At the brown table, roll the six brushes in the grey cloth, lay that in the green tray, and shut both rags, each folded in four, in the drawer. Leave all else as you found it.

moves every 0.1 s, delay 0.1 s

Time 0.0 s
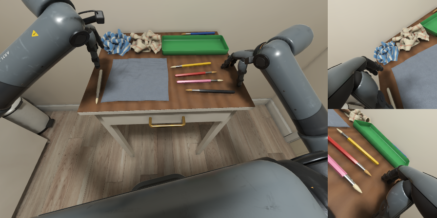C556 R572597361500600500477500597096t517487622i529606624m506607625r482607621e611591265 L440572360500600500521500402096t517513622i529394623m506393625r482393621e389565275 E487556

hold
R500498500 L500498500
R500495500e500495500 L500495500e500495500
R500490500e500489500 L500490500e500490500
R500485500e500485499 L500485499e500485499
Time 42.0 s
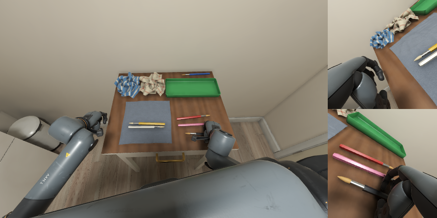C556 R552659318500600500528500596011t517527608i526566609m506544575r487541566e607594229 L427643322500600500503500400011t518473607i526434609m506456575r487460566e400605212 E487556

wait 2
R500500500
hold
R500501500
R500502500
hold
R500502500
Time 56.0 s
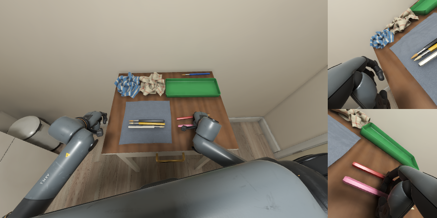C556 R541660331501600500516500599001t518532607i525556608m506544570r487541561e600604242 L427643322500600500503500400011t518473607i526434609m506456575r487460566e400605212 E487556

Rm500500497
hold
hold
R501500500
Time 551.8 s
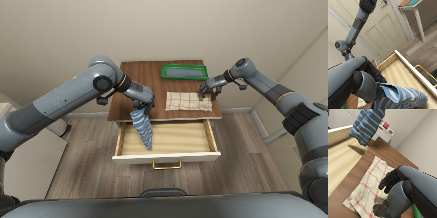C553 R564642379496600501401496510036t517520623i526573624m506573624r485573621e597576296 L482609328499600500400499497000t514462624i524450625m506450626r487452621e389580276 E498554

L513520500
L512519500
L510516500
L508513500
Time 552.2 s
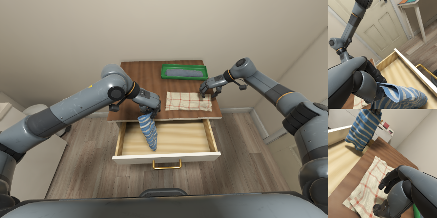C553 R564642379496600501401496510036t517520623i526573624m506573624r485573621e597576296 L488618329499600500400499497000t514462624i524450625m506450626r487452621e393584278 E498554

L506509501
L504505501
hold
L500500499
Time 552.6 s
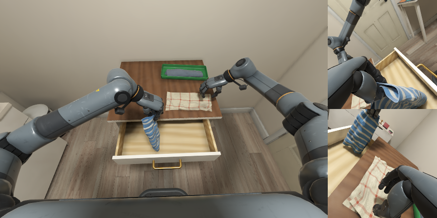C553 R564642379496600501401496510036t517520623i526573624m506573624r485573621e597576296 L490622329500600500400500497000t514462624i524450625m506450626r487452621e395586278 E498554

hold
hold
hold
L500500500
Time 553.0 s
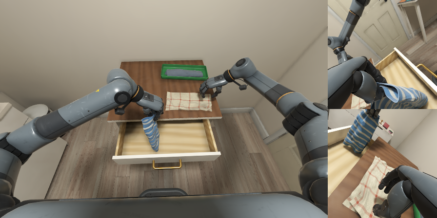C553 R564642379496600501401496510036t517520623i526573624m506573624r485573621e597576296 L490622329500600500400500497000t514462624i524450625m506450626r487452621e395586278 E498554

hold
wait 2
L500500500
L499503500
L498507500
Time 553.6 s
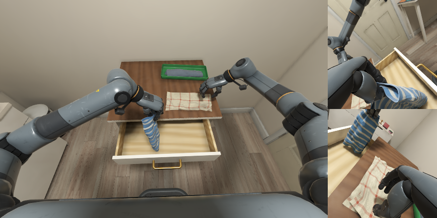C553 R564642379496600501401496510036t517520623i526573624m506573624r485573621e597576296 L490622329500600500400500497000t514462624i524450625m506450626r487452621e395586278 E498554

L496511500500500499500
L493514500
L490515499500500498500
L488515499500500497500
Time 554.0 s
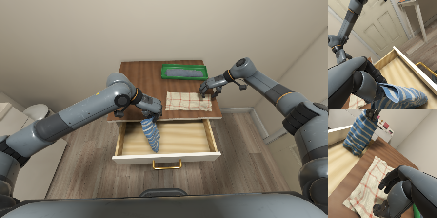C553 R564642379496600501401496510036t517520623i526573624m506573624r485573621e597576296 L488626329501600500400501497000t514462624i524450625m506450626r487452621e394587276 E498554

L487515499500500497500
L487515499500500497500
L487515499500500497500
L486514499500500497500
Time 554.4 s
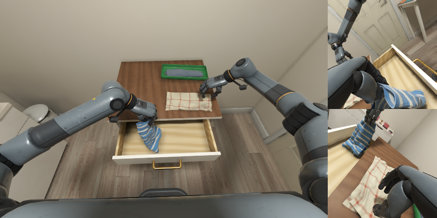C553 R564642379496600501401496510036t517520623i526573624m506573624r485573621e597576296 L484632329505600500400505497000t514462624i524450625m506450626r487452621e391588270 E498554

L485513500
L486513499500500498500
L485513499500500498500
L484512499500500498500
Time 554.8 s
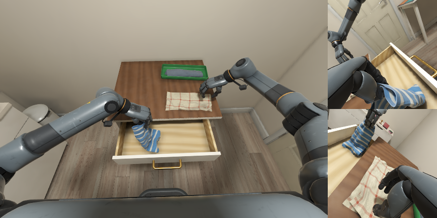C553 R564642379496600501401496510036t517520623i526573624m506573624r485573621e597576296 L477639328509600500400509496000t514462624i524450624m506450626r487452621e388589265 E498554

L484512499500500498500
L485512499500500498500
L484512499
L484511500500500499500
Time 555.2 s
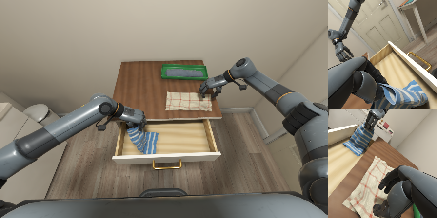C553 R564642379496600501401496510036t517520623i526573624m506573624r485573621e597576296 L471644328512599500401512496000t514462624i524451624m506450626r487452621e386588261 E498554

L484510500
L484510499500500499500
L483510499
L482509499
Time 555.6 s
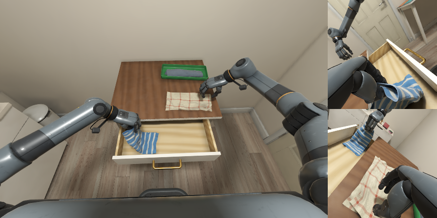C553 R564642379496600501401496510036t517520623i526573624m506573624r485573621e597576296 L464649328514599500401514496000t514462624i524451624m506450626r487452621e385588257 E498554

L483509499
L483509499
L483509499
L483509499
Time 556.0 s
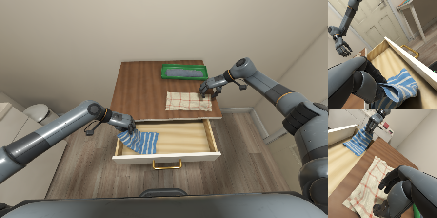C553 R564642379496600501401496510036t517520623i526573624m506573624r485573621e597576296 L456653328514599500401514496000t514462624i524451624m506450626r487452621e384587255 E498554

L486508499
L489506500e497496500
L492504500e497496500
L495502500
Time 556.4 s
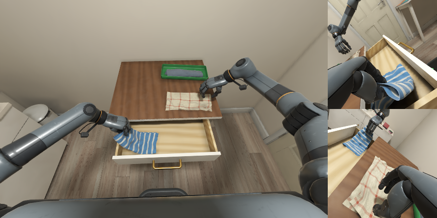C553 R564642379496600501401496510036t517520623i526573624m506573624r485573621e597576296 L450657327514599500401514496000t514462624i524451624m506450626r487452621e383586253 E498554

hold
hold
hold
L502502499500501502500
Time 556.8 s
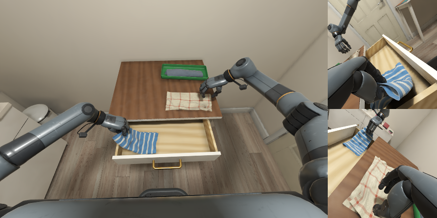C553 R564642379496600501401496510036t517520623i526573624m506573624r485573621e597576296 L448657328514599500401514496000t514462624i524451624m506450626r487452621e382585253 E498554

L504505499500501505500
L507508499500500507500
L510510499500500509500
L512512499500500511500
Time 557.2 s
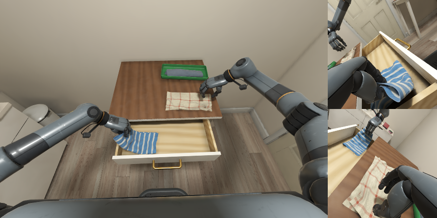C553 R564642379496600501401496510036t517520623i526573624m506573624r485573621e597576296 L450660327506600500400506497000t514462624i524450624m506450626r487452621e383586255 E498554

L513511499500500512500
L514510499500500512500
L515509500500500512500
L516508500500500511500
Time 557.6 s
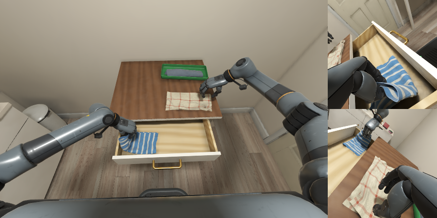C553 R564642379496600501401496510036t517520623i526573624m506573624r485573621e597576296 L455665327488599499401488497000t514462624i524450625m506450626r487452621e386589259 E498554

L517508500500500511500
L517508500500500512500
L516508501500500512500
L516508500500500512500
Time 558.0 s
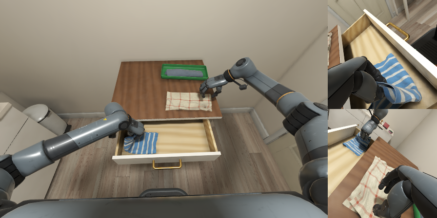C553 R564642379496600501401496510036t517520623i526573624m506573624r485573621e597576296 L461668327473596499404473497000t514462624i524450625m506450626r487452621e392593266 E498554

L517508500500500512500
L517508500500500511500
L517509500500500511500
L516509500500500512500
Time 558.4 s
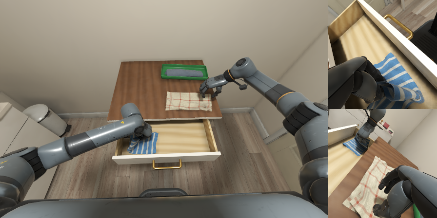C553 R564642379496600501401496510036t517520623i526573624m506573624r485573621e597576296 L468671327456590499410456497000t514462624i524450625m506450626r487452621e401598273 E498554

L516508500499500512500
L516508500499500512500
L517509500500501511500
L517508500500501508500
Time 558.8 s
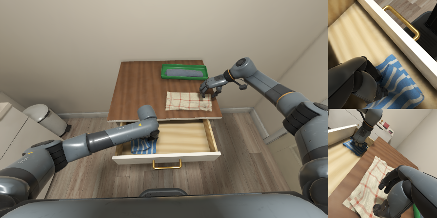C553 R564642379496600501401496510036t517520623i526573624m506573624r485573621e597576296 L475675327439579498421439498000t514462624i524450625m506450626r487452621e413601280 E498554

L516507500500500506500
L513506500500500505500
L510505500500500503500
L507503500500500502500
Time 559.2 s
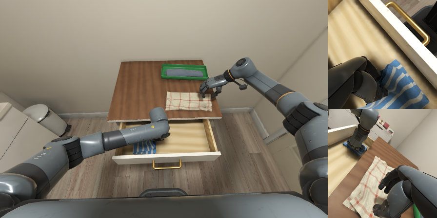C553 R564642379496600501401496510036t517520623i526573624m506573624r485573621e597576296 L481678327432573498427431498000t514462624i524450625m506450626r487452621e423603284 E498554

L504502500
hold
L500500500
hold
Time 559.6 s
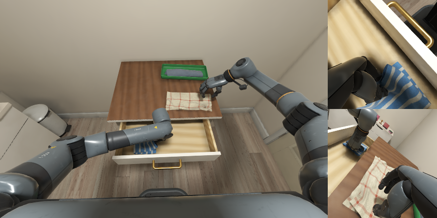C553 R564642379496600501401496510036t517520623i526573624m506573624r485573621e597576296 L483679327431572498428431498000t514462624i524450625m506450626r487452621e426603285 E498554

hold
L499501500t505475489i499515493m500510494
L498503499500500498500t507464482i498522489m500514492
L497504499t508463480i498523488
L498503499500500497500
L499501500500500494500t506472487i499515493m500509494r500497500
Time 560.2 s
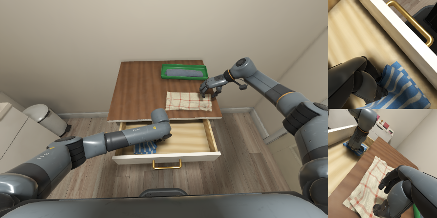C553 R564642379496600501401496510036t517520623i526573624m506573624r485573621e597576296 L482680327432573498427432498000t514461623i524451624m506450626r487452621e425603284 E498554

L499499500500500492500t504486496i500504498m500503497r500496500
L500498500501500490500t503503500i501490500m500492498r499492500
L502498500501500489500t503500500i500495500m500498498r500495500
L503498500500500489500t504507501i501491500m500494499r499492500
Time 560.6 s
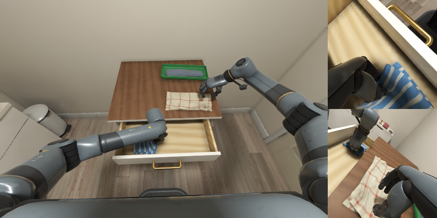C553 R564642379496600501401496510036t517520623i526573624m506573624r485573621e597576296 L482680327441581499419441498000t514460623i524448625m506446626r487448621e420604282 E498554

L503498500500500489500t501504500i500495500m500497500r500496500
L503499500501500489500t500508500i501492500m500492500r499492500
L503500500501500489500t499502500i500498500m500498500r500497500
L504499500500500488500t500507500i501495500m500494500r499493500
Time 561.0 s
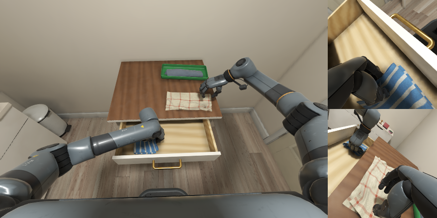C553 R564642379496600501401496510036t517520623i526573624m506573624r485573621e597576296 L484680327455589499411455498010t517466623i525439624m506440624r486440621e415604278 E498554

L503499500500500488500t500503500i500498500m500497500r500497500
L504499500500500488500t500508500i501493500m500492500r499493500
L504500500500500489500t500502500i500498500m500498500r500498500
L504500500500500490500t500507500i501493500m500494500r499494500
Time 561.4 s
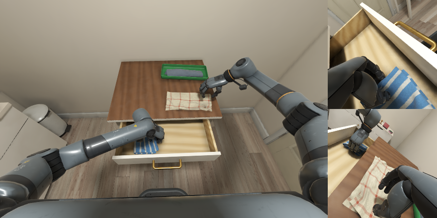C553 R564642379496600501401496510036t517520623i526573624m506573624r485573621e597576296 L487680327472596499404472498021t517472623i525434624m506434624r486434621e411604274 E498554

L504499500501500491500t500503500i500498500m500498500r500498500
L504498501501500492500t500507500i501493500m500493500r499493500
L503498500500500493500t500509500i501491500m500491500r499491500
hold
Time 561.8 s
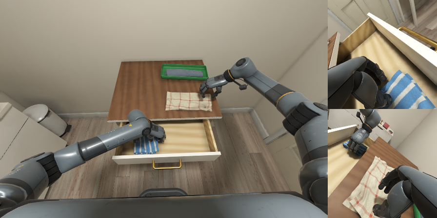C553 R564642379496600501401496510036t517520623i526573624m506573624r485573621e597576296 L489679327486599500401486498032t517478623i526429625m506429624r485428621e409605271 E498554

hold
Li500499500
hold
L500498500t500501500i500499500m500499500r500499500
L500492499500500499500t500501500
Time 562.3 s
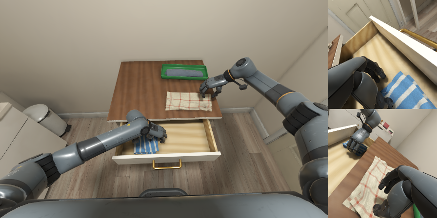C553 R564642379496600501401496510036t517520623i526573624m506573624r485573621e597576296 L489679327489599500401489498048t517485623i526421625m506421624r485421621e408605271 E498554

L499484499500499498500
L498473499500499497500
L496464500500500496500
L491461501500500497500
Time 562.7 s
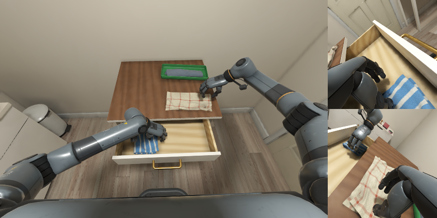C553 R564642379496600501401496510036t517520623i526573624m506573624r485573621e597576296 L489672327492600500400492497049t517486623i527420625m506420624r484420621e405603270 E498554

L486461502500499497500
L480462503499498497500
L474464504499498497500
L471467505500498497500
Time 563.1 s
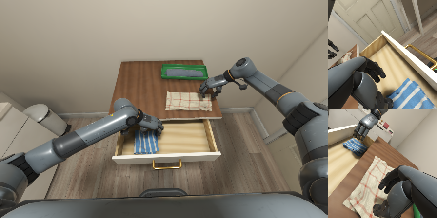C553 R564642379496600501401496510036t517520623i526573624m506573624r485573621e597576296 L483655328497600500400497495049t517486623i527420625m506420624r484420621e396596268 E498554

L470470506
L467476509500499498500
L464482512499498498500
L461487515499498498500
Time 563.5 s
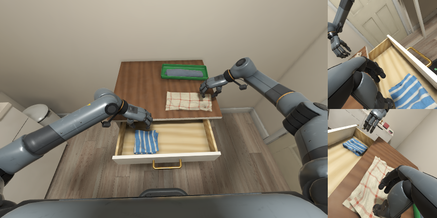C553 R564642379496600501401496510036t517520623i526573624m506573624r485573621e597576296 L470642331501600501400501493049t517486623i527420625m506420624r484420621e387588264 E498554

L460490517500498498500
L459491517500498498500
L460492516500498499500
L466493514500499499500
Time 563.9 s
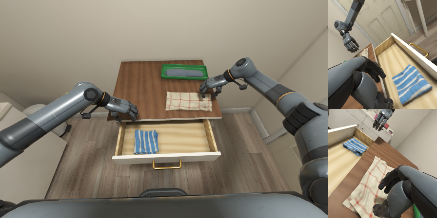C553 R564642379496600501401496510036t517520623i526573624m506573624r485573621e597576296 L455637337504600500401504490049t517486623i527420625m506420624r484420621e383582261 E498554

L474494511500499499500
L482496507
L488497505
L494499502500500500500
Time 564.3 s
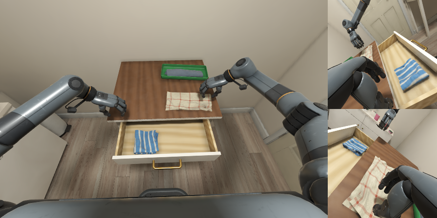C553 R564642379496600501401496510036t517520623i526573624m506573624r485573621e597576296 L441634343506600501401506488049t517486623i527420625m506420624r484420621e381579261 E498554

hold
L500500500
hold
R499500500t500496500i500504500m500504500r500504500
R496501500t500491500i501510500m500509500r499509500
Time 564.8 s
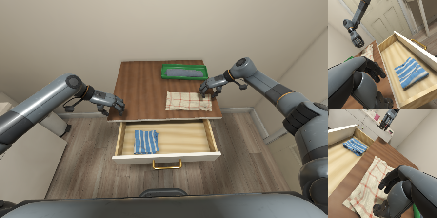C553 R564642379496600501401496510036t517520623i526573624m506573624r485573621e597576296 L439634344506600501401506488049t517486623i527420625m506420624r484420621e381579261 E498554

R491502501t500489500i501511500m500511500r499511500
R485502502
R481503502
R478503502500501499500
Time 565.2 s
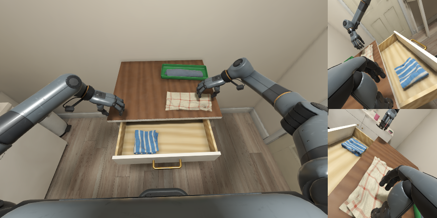C553 R560642379496600501401496510057t517510623i527583624m506584624r484584621e596576297 L439634344506600501401506488049t517486623i527420625m506420624r484420621e381579261 E498554

R476504503
R476504503
R476504502
R476504502499500499500
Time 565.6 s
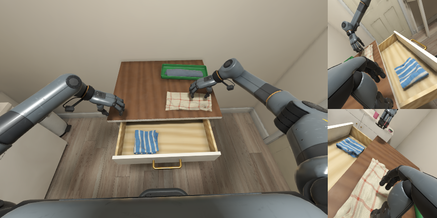C553 R550644381497600501401497511059t517509623i527584624m506585624r484585621e592577299 L439634344506600501401506488049t517486623i527420625m506420624r484420621e381579261 E498554

R477506502
R480510502
R484515502500500499500
R490516501
